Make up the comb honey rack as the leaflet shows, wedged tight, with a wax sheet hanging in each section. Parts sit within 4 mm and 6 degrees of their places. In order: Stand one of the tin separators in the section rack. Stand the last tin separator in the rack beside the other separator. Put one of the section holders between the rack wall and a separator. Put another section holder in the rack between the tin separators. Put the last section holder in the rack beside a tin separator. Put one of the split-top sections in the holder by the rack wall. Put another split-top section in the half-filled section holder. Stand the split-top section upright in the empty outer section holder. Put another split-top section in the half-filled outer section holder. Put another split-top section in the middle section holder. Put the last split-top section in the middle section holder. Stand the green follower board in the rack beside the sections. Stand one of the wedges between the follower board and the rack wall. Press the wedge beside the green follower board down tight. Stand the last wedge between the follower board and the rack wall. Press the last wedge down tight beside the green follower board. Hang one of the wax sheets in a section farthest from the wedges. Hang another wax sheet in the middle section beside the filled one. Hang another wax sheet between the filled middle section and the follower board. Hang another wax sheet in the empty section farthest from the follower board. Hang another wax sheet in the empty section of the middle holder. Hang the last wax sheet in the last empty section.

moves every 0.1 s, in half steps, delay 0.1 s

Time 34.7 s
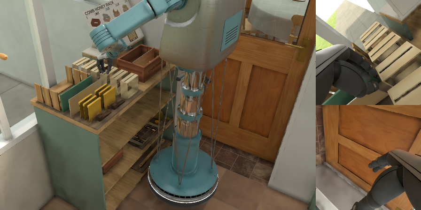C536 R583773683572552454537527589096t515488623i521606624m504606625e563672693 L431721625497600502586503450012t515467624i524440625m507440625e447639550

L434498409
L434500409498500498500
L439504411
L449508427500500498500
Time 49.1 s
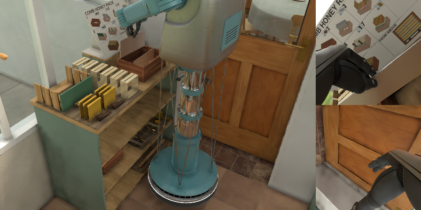C536 R583773683572552454537527589096t515488623i521606624m504606625e563672692 L468699700492600498585505448000t515460624i524447626m506446625e467641620

L514516524
L503506506
hold
hold
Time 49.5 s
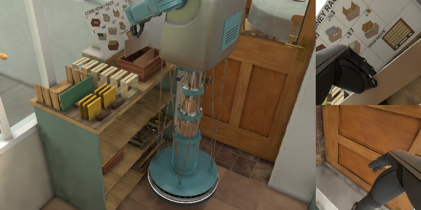C536 R583773683572552454537527589096t515488623i521606624m504606625e563672693 L472702707492600497585505448000t515460624i524447626m506446625e475641626

hold
R500506500e500506500 L500498500
R500514500e498514500 Le492508501
R500524500e496524503 Le488514502
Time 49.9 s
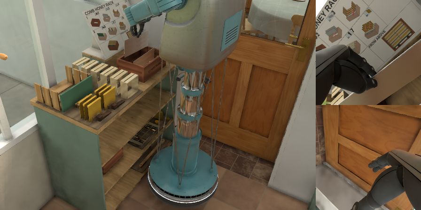C536 R583773683572552454537527589096t515488623i521606624m504606625e563672692 L472702707492600498585505448000t515460624i524447626m506446625e474641626

R500530500e497530505 Le486518502
R500534500e497534507 Le486522502
R500534500e497534507 Le487522504
R500530500e499530506 Le488520504
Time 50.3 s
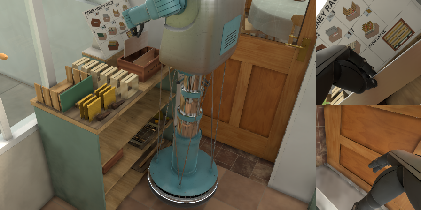C536 R583779683572552454537527589096t515488623i521606624m504606625e562678693 L472702707492600498585505448000t515460624i524447626m506446625e471645626

R500524500e499524504 Le492514503
R500514502e498514502 L502500500
R498506500e498506500 L500500500498500500500
hold
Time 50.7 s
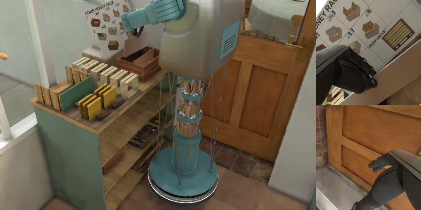C536 R583785683572552454537527589096t515488623i521606624m504606625e562684694 L472702707492600498585505448000t515460624i524447626m506446625e469648626

hold
hold
L502506500500496500500
L502512498498492502500
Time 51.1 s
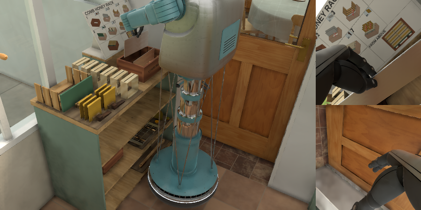C536 R582785683572552454537527589096t515488623i521606624m504606625e562684694 L471702707492600497585505448000t515460624i524447626m506446625e469648627

L502516500
L502516502
L503512504
L503506508
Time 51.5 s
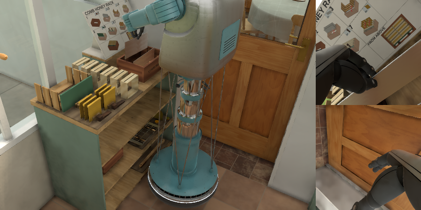C536 R582785683572552454537527589096t515488623i521606624m504606625e562684694 L472706707491600496587506451000t515460624i524447626m506446625e472650628

L503502508500498500500
L501500506
L497500505500496500500
L499500504
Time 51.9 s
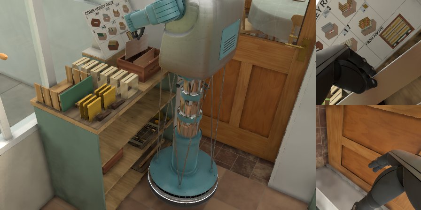C536 R582785683572552454537527589096t515488623i521606624m504606625e562684694 L472707708491600495588505452000t515460624i524447626m506446625e474650629

L502500502500500500500
L504502501500502500500
L502500500500502500500
hold
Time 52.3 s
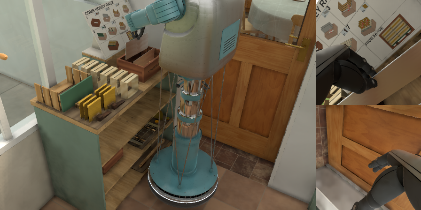C536 R582785683572552454537527589096t515488623i521606624m504606625e562684694 L472707709491600495588505452000t515460624i524447625m506446625e475650630

L500498500
hold
L500500500
L500502498502500500500t502487496i498508497m500507497
